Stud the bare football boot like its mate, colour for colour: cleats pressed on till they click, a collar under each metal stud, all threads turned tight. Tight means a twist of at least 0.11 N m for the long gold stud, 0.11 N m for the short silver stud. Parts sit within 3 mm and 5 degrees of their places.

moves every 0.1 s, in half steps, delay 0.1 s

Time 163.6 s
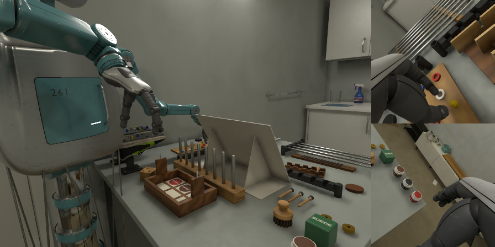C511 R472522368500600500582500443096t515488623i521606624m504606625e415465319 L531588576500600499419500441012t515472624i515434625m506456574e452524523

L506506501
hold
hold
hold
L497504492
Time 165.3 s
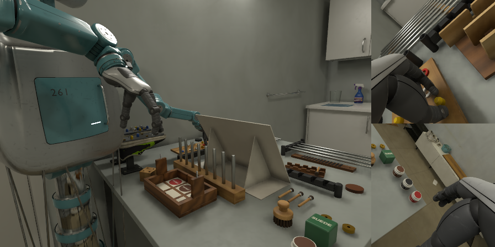C511 R472522368500600500582500443096t515488623i521606624m504606625e415465319 L532596574500600500419500441012t515472624i515434625m506456574e458523520

Lt500495500i500504500
hold
Lt500495500i500504500
Lt500495500i500504500
Li500504500
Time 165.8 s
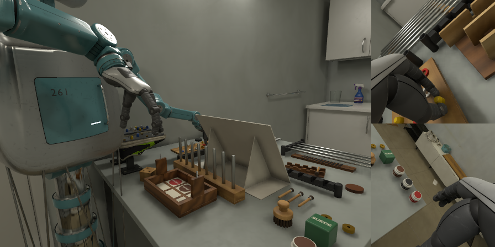C511 R472522368500600500582500443096t515488623i521606624m504606625e415465319 L532596574500600500419500441005t515468624i515438625m506456574e458523520

Lt500495500i501504500
Lt500497499i500502499
Lt501492497i501507497m500500498
Lt501488496i502511496m500500497
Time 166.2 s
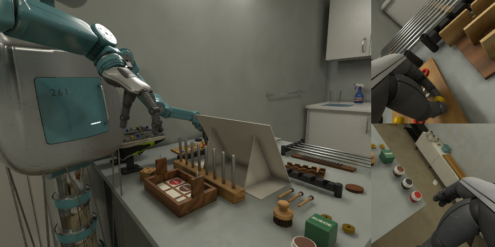C511 R472522368500600500582500443096t515488623i521606624m504606625e415465319 L532596574500600500419500441003t515466625i516440625m506456574e458523520

Lt501487495i502511496m500500497
Lm500500497
Lt501488496m500500497
Lm500500497
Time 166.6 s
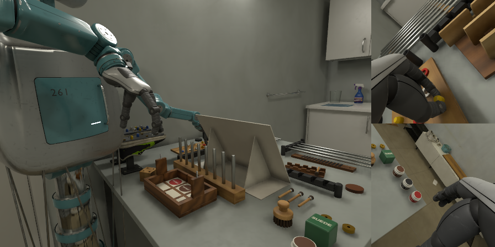C511 R472522368500600500582500443096t515488623i521606624m504606625e415465319 L532597574500600500419500441001t515465624i516441625m506456570e458523520

Lm500500497
hold
Lm500500497
L500496500
L500490500m500500497
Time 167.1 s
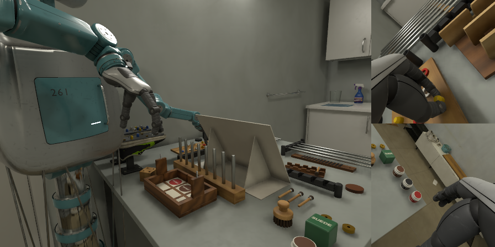C511 R472522368500600500582500443096t515488623i521606624m504606625e415465319 L532596574500600500419500441001t515465624i516441625m507456566e458523520

L500484500
L500478498
L496464498m500499499
L488450497
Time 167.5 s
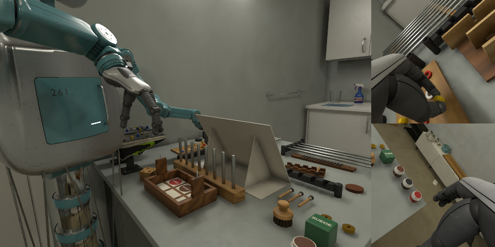C511 R472522368500600500582500443096t515488623i521606624m504606625e415465319 L531593574500600500419500441001t515465624i516441625m507456564e455524521

L467434493500496500500
L449422488500494500500
L439412485500492500500
L434410483500490500500
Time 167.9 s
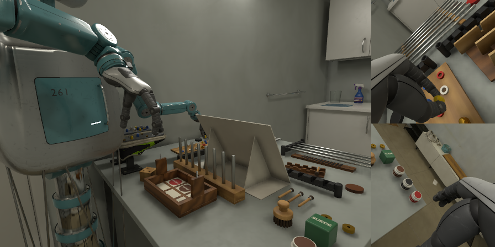C511 R472522368500600500582500442096t515488623i521606624m504606625e415465319 L524578572501600500421501439001t515465624i516441625m507455563e443526523

L432410484500488502500
L433410486498488502500
L432410484498488500500
L432412484498488500500
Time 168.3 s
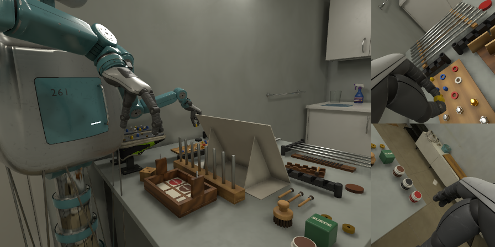C511 R472522368500600500582500442096t515488623i521606624m504606625e415465319 L510559569501600500427501432001t515465624i516441625m507455563e428526523

L436418483498490500500
L441428485498492502500
L447452488500494502500
L457474490
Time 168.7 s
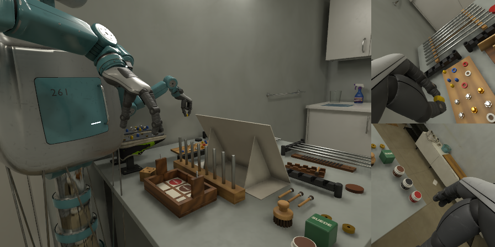C511 R472522368500600500582500443096t515488623i521606624m504606625e415465319 L497543566501600501431501427001t515465624i516441625m507455563e419525524

L473490494t502488496
L490498497498500500500
L500502500
hold
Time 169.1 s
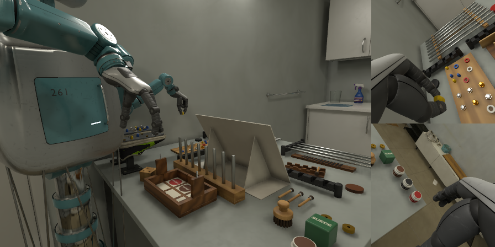C511 R472522368500600500582500443096t515488623i521606624m504606625e415465319 L492541564500600500432500427002t515465624i516441625m507455563e414524523

hold
B501497501
B502489505
L500498498 B505479510
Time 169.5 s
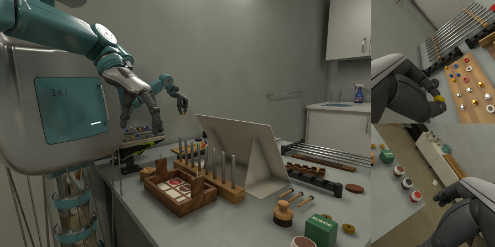C511 R472522368500600500582500443096t515488623i521606624m504606625e415465319 L491541564500600500432500426002t515465624i516441625m507455563e414524522

B507468515
B509458519
B512449523
B514443526
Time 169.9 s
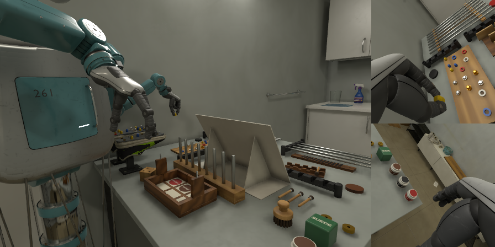C511 R469522357500600500585500447096t515488623i521606624m504606625e415465308 L479541554500600500436500423002t515465624i516441625m507455563e405524511

B514439528
B515437528
B515437529
B515439528
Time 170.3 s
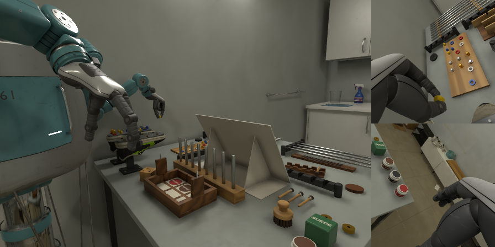C511 R465522338500600500589500454096t515488623i521606624m504606625e415465285 L457541535500600500443500418002t515465624i516441625m507455563e389524487

B514443527
B512448524
B510456520
B508465516
